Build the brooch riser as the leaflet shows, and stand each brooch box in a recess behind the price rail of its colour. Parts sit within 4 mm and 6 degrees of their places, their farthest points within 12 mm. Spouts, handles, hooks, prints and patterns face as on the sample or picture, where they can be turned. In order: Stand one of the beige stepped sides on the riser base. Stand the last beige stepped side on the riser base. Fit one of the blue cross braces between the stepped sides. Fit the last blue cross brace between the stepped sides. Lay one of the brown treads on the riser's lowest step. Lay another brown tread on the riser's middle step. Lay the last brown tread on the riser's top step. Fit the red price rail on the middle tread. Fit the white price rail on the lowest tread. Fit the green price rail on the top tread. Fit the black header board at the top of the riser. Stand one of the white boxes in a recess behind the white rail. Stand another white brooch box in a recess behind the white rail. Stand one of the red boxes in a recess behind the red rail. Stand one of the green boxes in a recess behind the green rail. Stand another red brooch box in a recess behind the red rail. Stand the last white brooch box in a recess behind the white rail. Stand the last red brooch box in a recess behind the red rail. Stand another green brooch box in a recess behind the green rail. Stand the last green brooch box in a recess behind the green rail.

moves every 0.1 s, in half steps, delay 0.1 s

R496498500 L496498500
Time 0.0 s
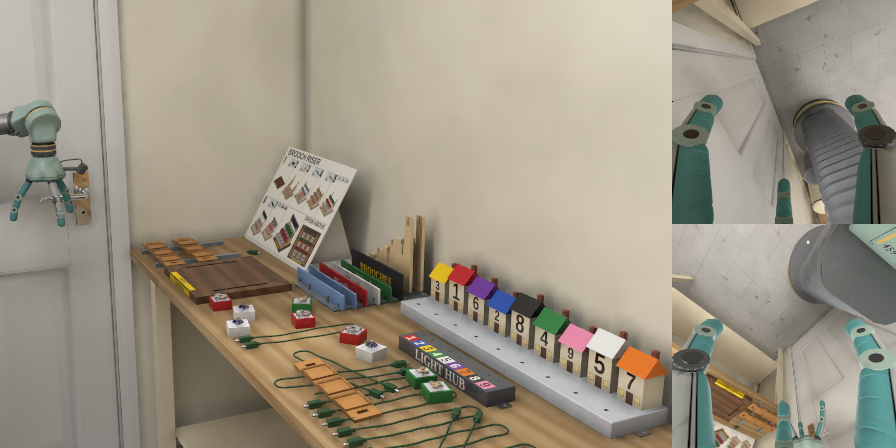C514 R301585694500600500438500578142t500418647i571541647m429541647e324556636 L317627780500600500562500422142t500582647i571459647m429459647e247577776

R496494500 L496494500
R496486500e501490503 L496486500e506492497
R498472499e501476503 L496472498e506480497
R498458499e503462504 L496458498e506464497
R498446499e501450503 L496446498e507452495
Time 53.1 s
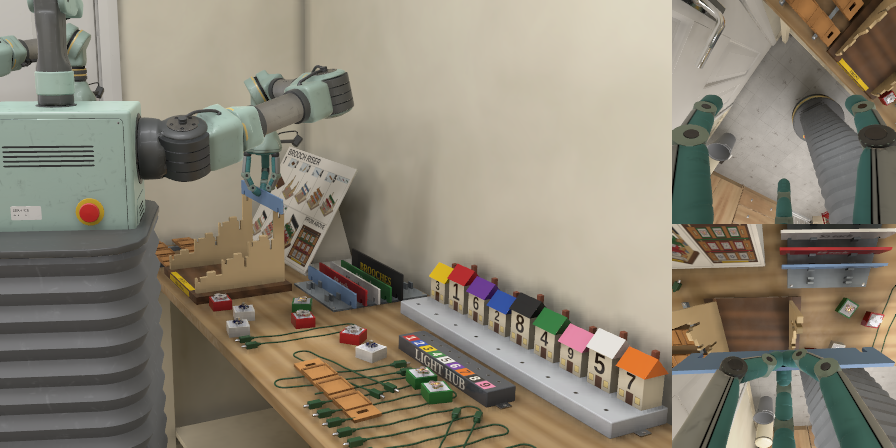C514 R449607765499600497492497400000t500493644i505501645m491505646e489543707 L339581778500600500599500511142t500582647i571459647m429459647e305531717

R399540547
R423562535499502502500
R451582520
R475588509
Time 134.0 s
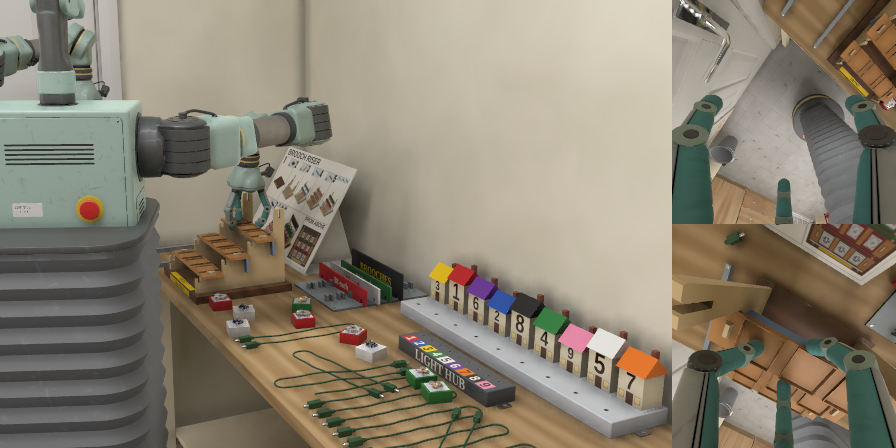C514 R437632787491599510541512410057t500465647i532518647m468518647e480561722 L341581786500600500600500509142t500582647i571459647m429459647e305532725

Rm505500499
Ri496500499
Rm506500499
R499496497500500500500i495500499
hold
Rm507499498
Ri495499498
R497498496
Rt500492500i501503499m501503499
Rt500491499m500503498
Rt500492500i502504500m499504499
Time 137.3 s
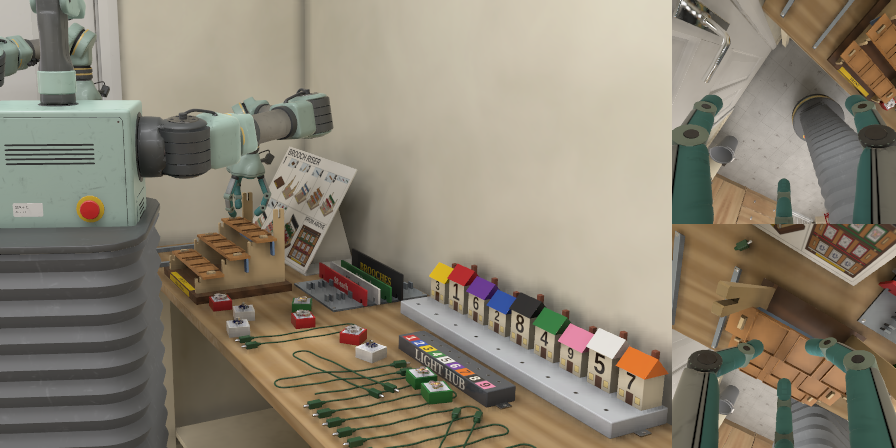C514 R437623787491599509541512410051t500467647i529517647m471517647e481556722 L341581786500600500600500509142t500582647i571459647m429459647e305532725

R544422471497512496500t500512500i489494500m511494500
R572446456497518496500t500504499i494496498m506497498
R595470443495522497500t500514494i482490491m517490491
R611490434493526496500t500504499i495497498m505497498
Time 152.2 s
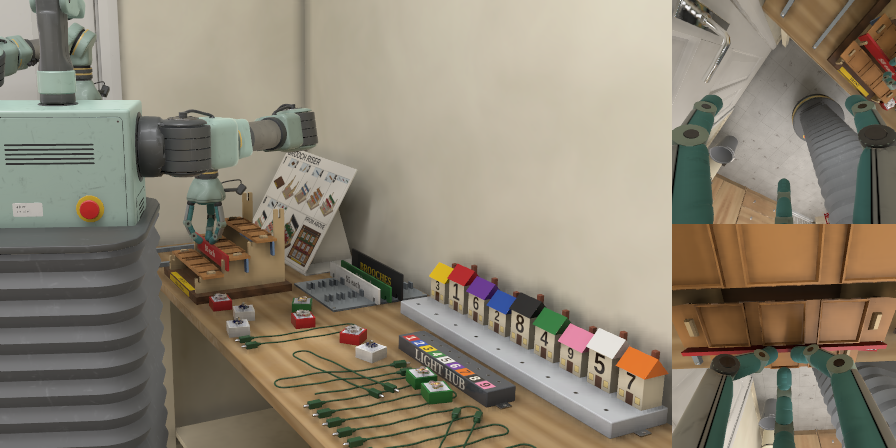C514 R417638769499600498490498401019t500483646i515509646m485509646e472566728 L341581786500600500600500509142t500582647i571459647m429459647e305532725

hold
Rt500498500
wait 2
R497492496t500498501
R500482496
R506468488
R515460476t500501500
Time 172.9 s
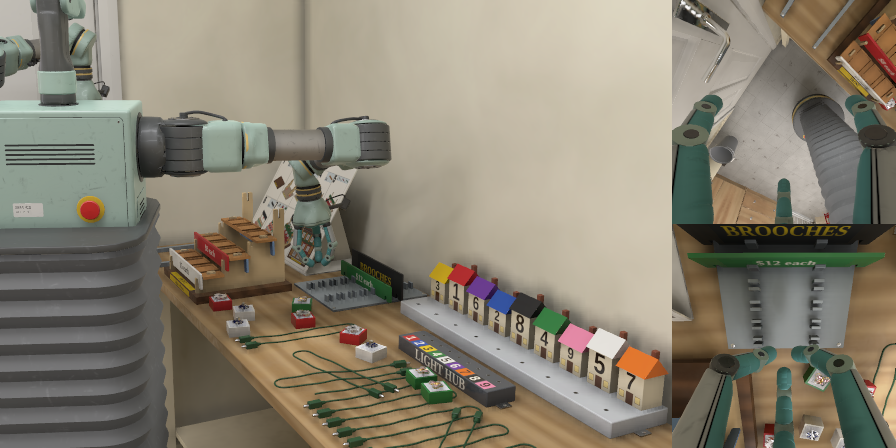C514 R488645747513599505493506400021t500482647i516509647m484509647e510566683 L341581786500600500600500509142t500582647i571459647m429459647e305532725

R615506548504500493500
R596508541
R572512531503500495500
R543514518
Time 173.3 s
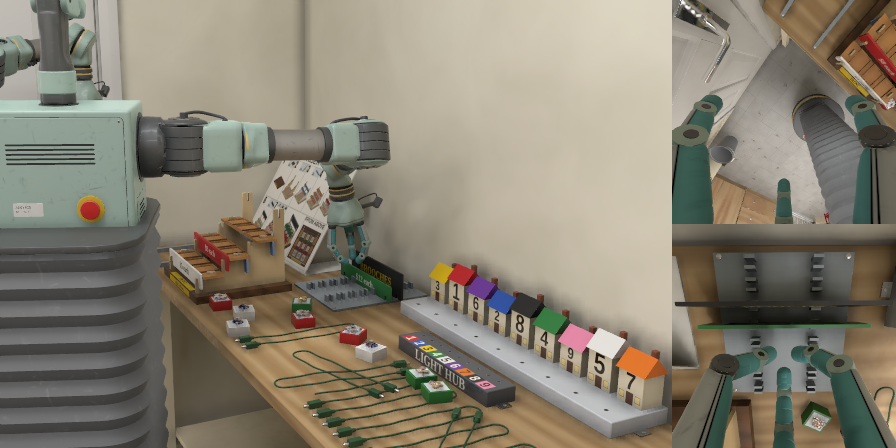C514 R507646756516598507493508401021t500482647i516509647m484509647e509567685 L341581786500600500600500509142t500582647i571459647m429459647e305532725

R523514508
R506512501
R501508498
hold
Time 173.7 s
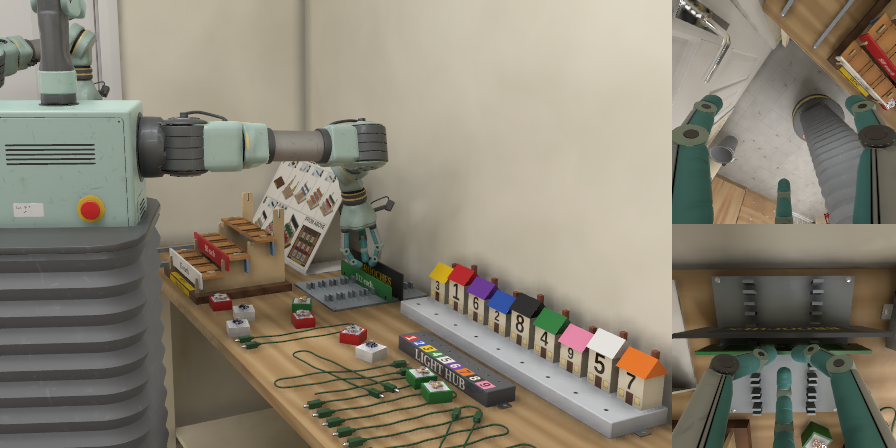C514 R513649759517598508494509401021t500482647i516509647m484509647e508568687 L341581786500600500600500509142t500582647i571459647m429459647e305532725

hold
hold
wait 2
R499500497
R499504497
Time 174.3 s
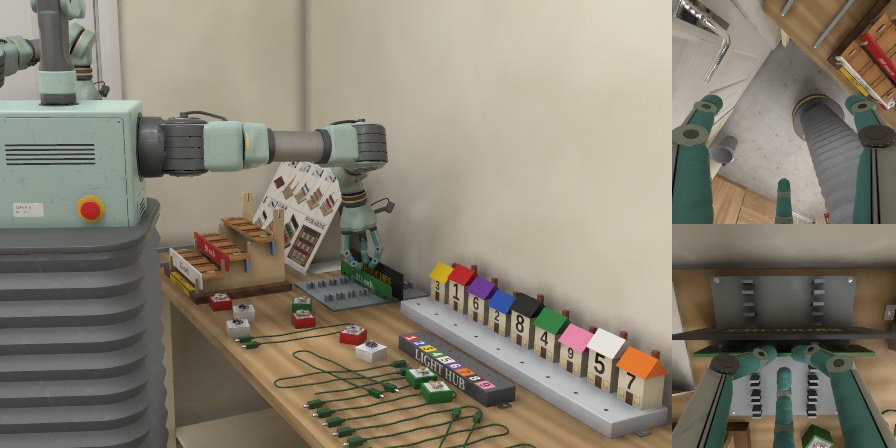C514 R513650759517598508494509401021t500482647i516509647m484509647e508568687 L341581786500600500600500509142t500582647i571459647m429459647e305532725

R501512498
R500518500
R502522501
R501522498
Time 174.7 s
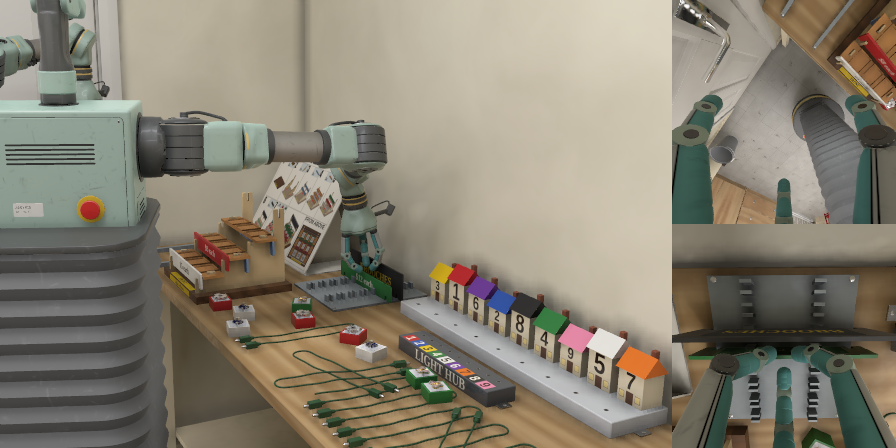C514 R514652759517598508494509401021t500482647i516509647m484509647e508569687 L341581786500600500600500509142t500582647i571459647m429459647e305532725

R501518498
R499512497
hold
hold
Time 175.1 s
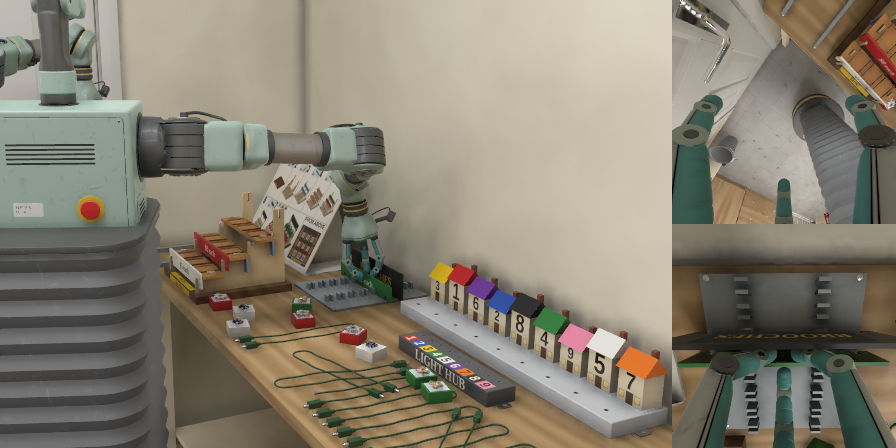C514 R514656759517598508494509401021t500482647i516509647m484509647e507570688 L341581786500600500600500509142t500582647i571459647m429459647e305532725

hold
hold
Rt500506500i495497500m505497500
hold
Rt500506499i494497499
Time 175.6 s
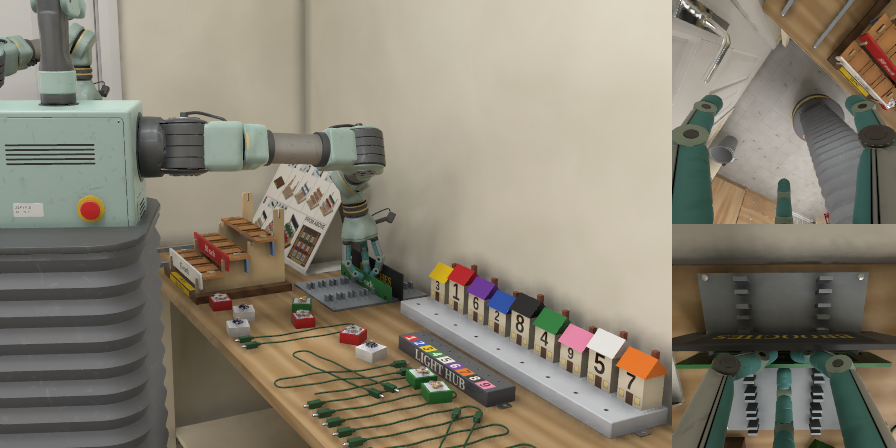C514 R514656759517598508494509401016t500484647i514508647m486508647e507571689 L341581786500600500600500509142t500582647i571459647m429459647e305532725

Rt500506499i494497499m505497499
Rt500506500i495497500m501499500
Ri495497500m501499499
Rt500506500i494497500
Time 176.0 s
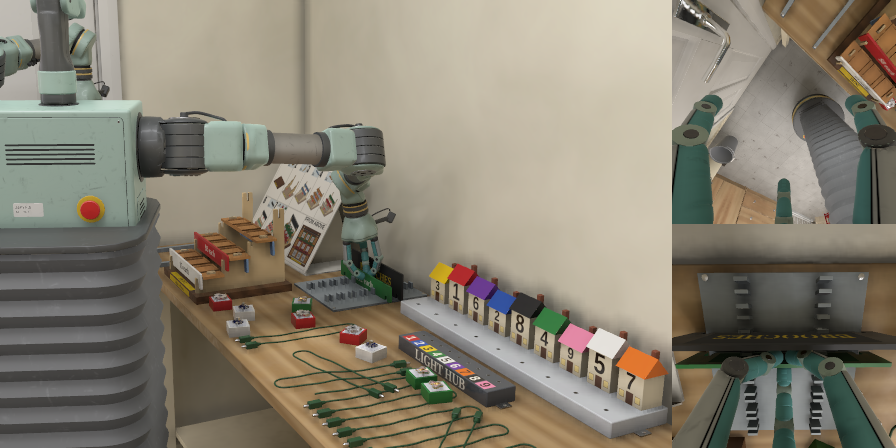C514 R514656759517598508494509401006t500491647i509505647m488507648e507571689 L341581786500600500600500509142t500582647i571459647m429459647e305532725

Rt500506496i492496495m510494495
Rt500516489i479488483m524486484
Rt500525481i469482470m534480472
R496492498t500527480i468482468m535479468
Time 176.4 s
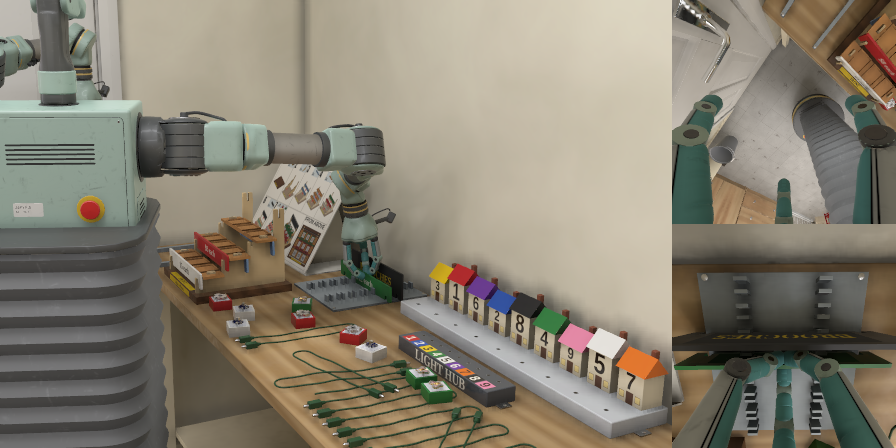C514 R514656759517598508494509401001t500493646i505503646m489506647e507571689 L341581786500600500600500509142t500582647i571459647m429459647e305532725

R498486499
R498470499m535480469
R499448497i469483470
R499422497
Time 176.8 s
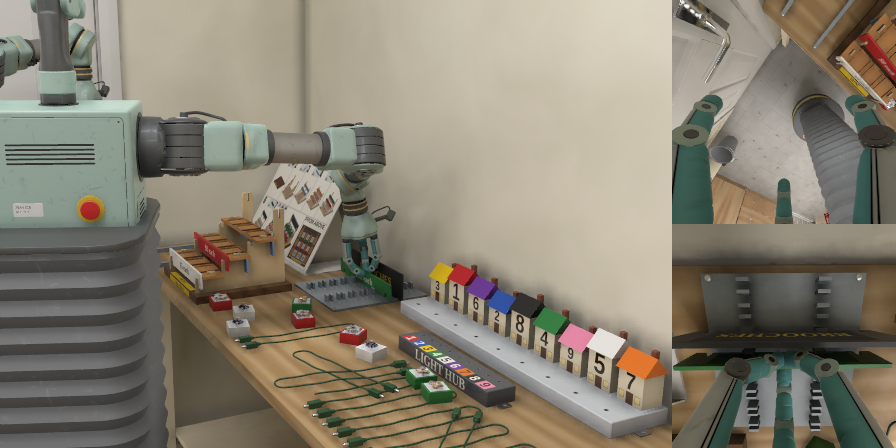C514 R514654759517598508494509401000t500494645i505502645m490506646e507570688 L341581786500600500600500509142t500582647i571459647m429459647e305532725

R499396497
R499376497
R496360498
R490360497
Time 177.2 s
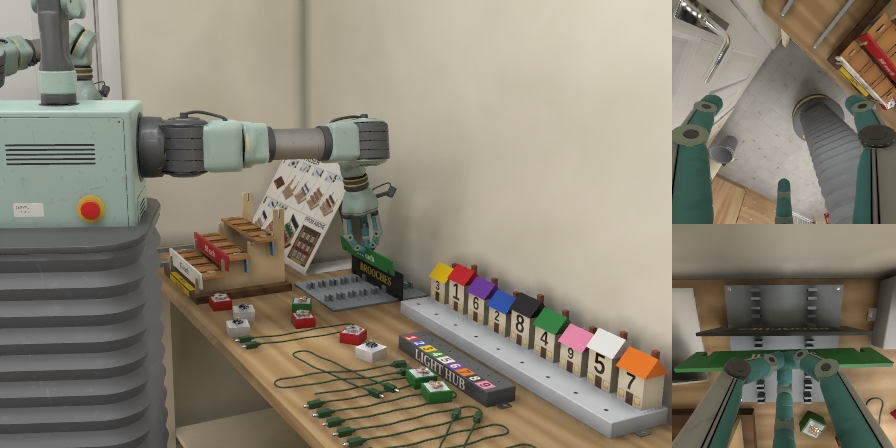C514 R514638759517598509494510401000t500494645i505503645m490506646e509566685 L341581786500600500600500509142t500582647i571459647m429459647e305532725

R478366502499500502500e495460509
R456386506498500504500e489458521
R427410514495500504500e481466540
R399436522495500506500e473472556
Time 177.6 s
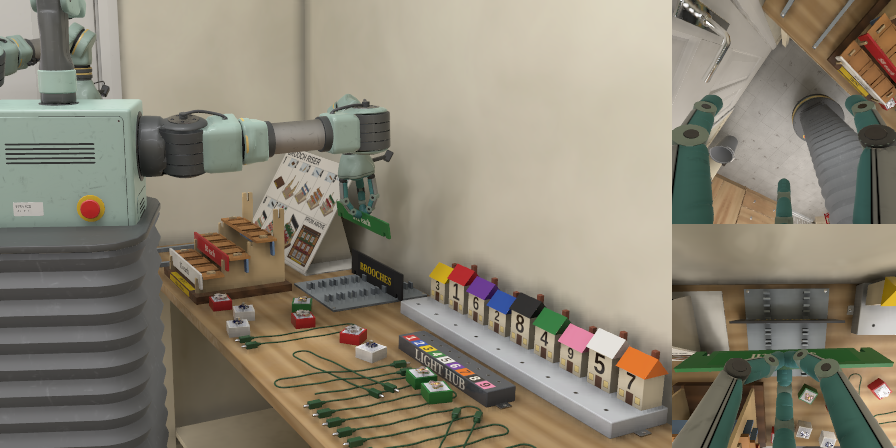C514 R510617760516598508494509401000t500494645i505503645m490506646e510559684 L341581786500600500600500509142t500582647i571459647m429459647e305532725

R378454527494502508500e467476564
R365464529494502511500
R361470529494502511500
R358470530494502511500
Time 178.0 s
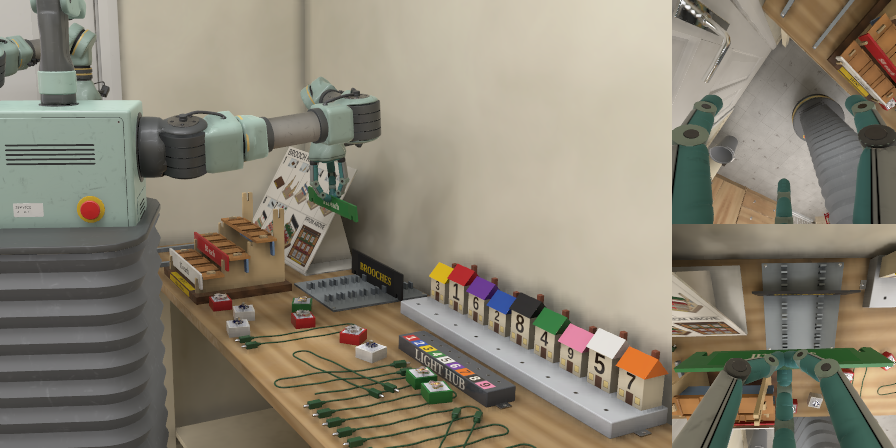C514 R491610765512599505493506400000t500494645i505503645m490506646e505555692 L341582786500600500600500509142t500582647i571459647m429459647e305532725

R358470530494500511500
R358470530493500510500
R358470530494500511500
R358472530494502511500
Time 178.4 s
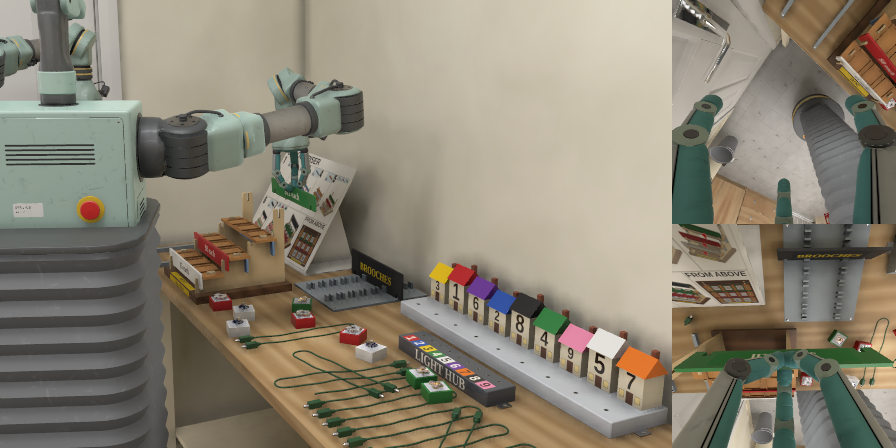C514 R467605770506600501492502400000t500494645i505503645m490506646e497552704 L341581786500600500600500509142t500582647i571459647m429459647e305532725

R358474530494502511500
R369484526494502511500
R384502523495500509500
R410532516496500507500
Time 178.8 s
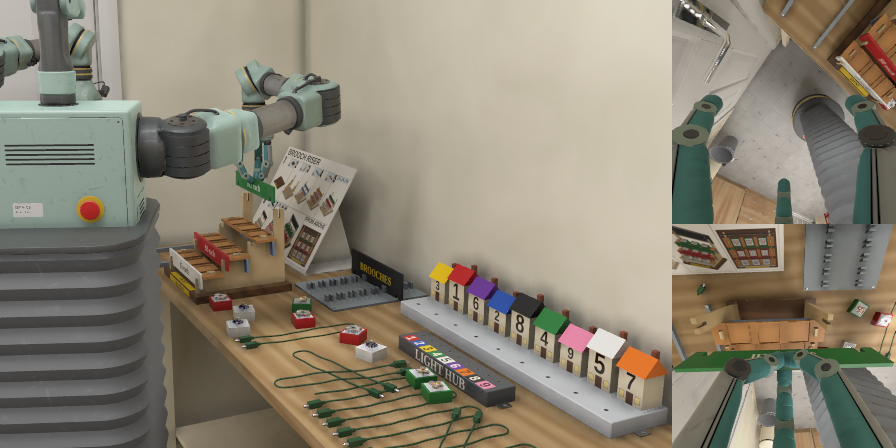C514 R444602775500600498491498400000t500494645i505503645m490506646e485549717 L340581786500600500600500509142t500582647i571459647m429459647e305532725

R441564510
R469580504
R487582500
R494566499
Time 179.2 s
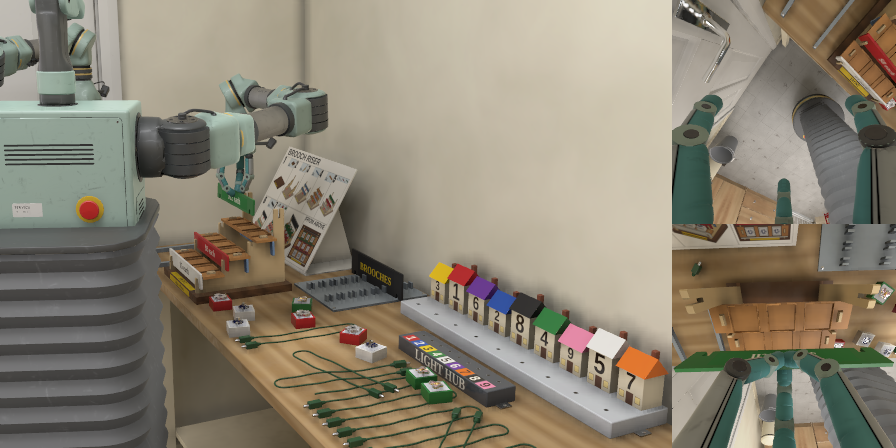C514 R435612777498600496491496400000t500494645i505503645m490506646e479555723 L341581786500600500600500509142t500582647i571459647m429459647e305532725

R497546496
R497526496
R497514496
hold
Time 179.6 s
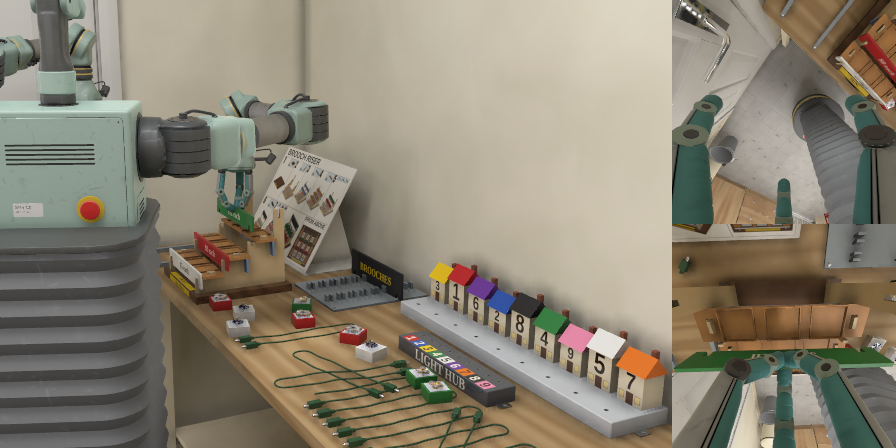C514 R434620777498600496491496400000t500494645i505503645m490506646e479560723 L341581786500600500600500509142t500582647i571459647m429459647e305532725

R499502497
hold
hold
hold
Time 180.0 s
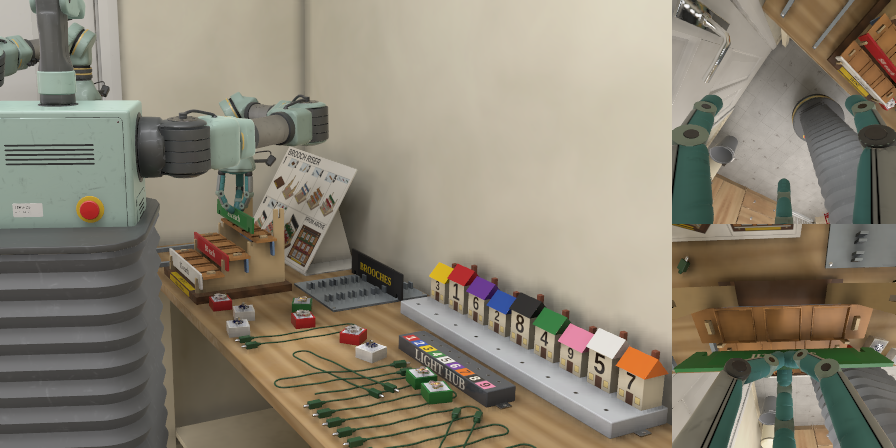C514 R434621777498600497491496400000t500494645i505503645m490506646e479561723 L341581786500600500600500509142t500582647i571459647m429459647e305532725

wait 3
R497498496
R497502496501500498500
R497508496502500496500
R499512497503500495500
R499514497505500494500
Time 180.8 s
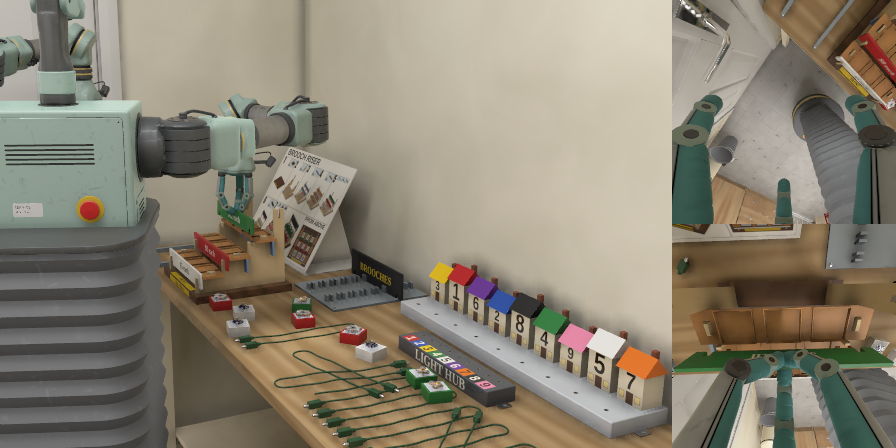C514 R434622777499600497491497400000t500494645i505503645m490506646e479561723 L341581786500600500600500509142t500582647i571459647m429459647e305532725

R499514497
R497510496
R497506496
hold
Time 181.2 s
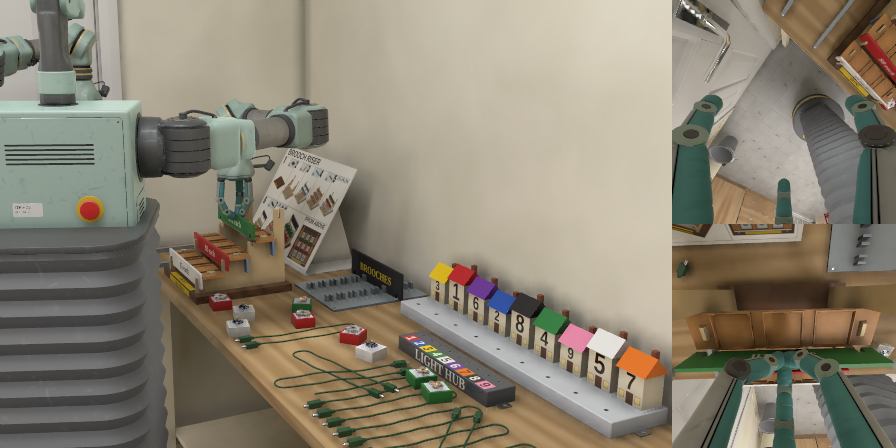C514 R435625777501600499491499400000t500494645i505503645m490506646e479563723 L341581786500600500600500509142t500582647i571459647m429459647e305532725

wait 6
R498498499
R498498499501500498500
R498502499
R499504497
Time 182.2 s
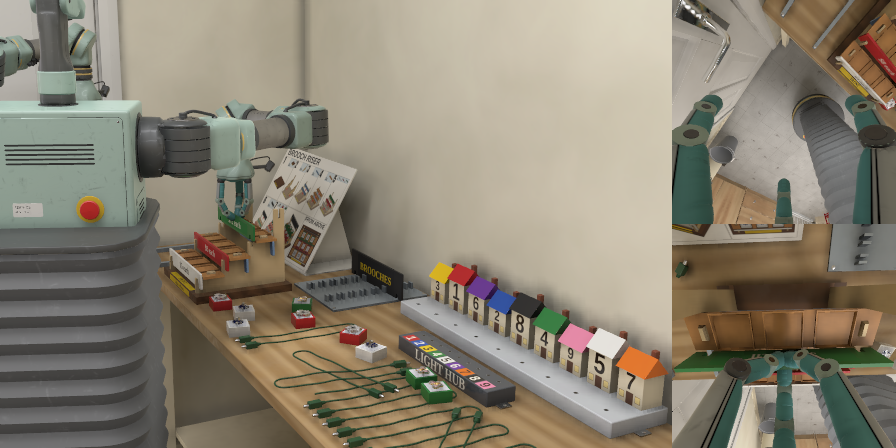C514 R434626778501600499491499400000t500494645i505503645m490506646e479563723 L341581786500600500600500509142t500582647i571459647m429459647e305532725

R499508497
R499512497
R499514497
R497514496
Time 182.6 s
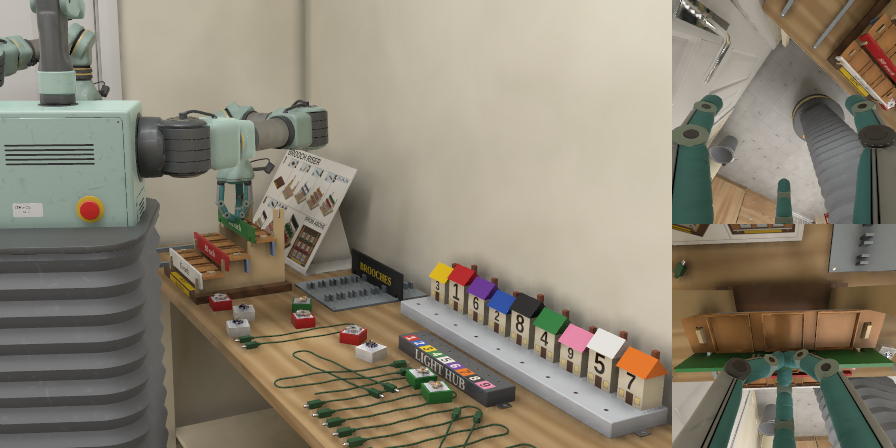C514 R435627778502600499491499400000t500494645i505503645m490506646e479564723 L341581786500600500600500509142t500582647i571459647m429459647e305532725

R497512496
hold
R499504497
R499502497
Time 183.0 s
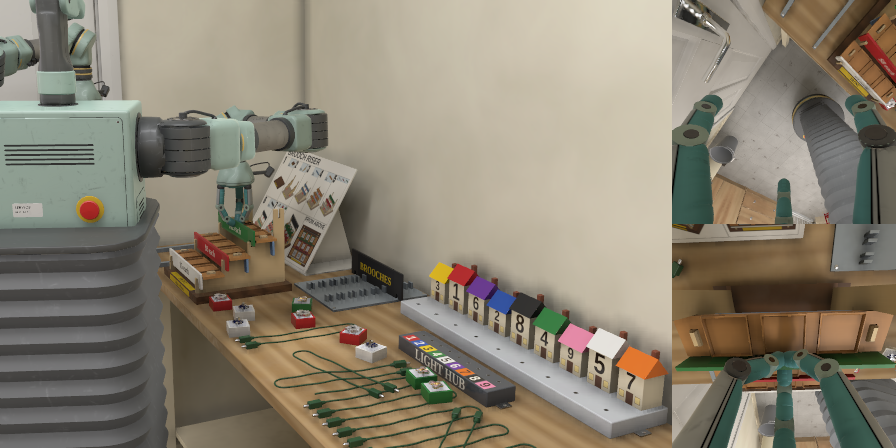C514 R435629778502600500491500400000t500494645i505503645m490506646e479565723 L341581786500600500600500509142t500582647i571459647m429459647e305532725

hold
hold
hold
hold
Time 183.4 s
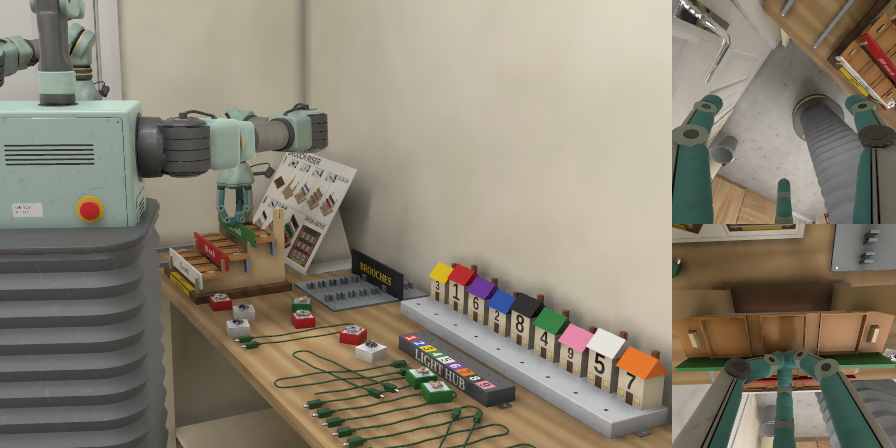C514 R435630778502600499491500400000t500494645i505503645m490507646e479565723 L341581786500600500600500509142t500582647i571459647m429459647e305532725

hold
R499496497
R499494497502500501500
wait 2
R497494496503500499500
R497496496
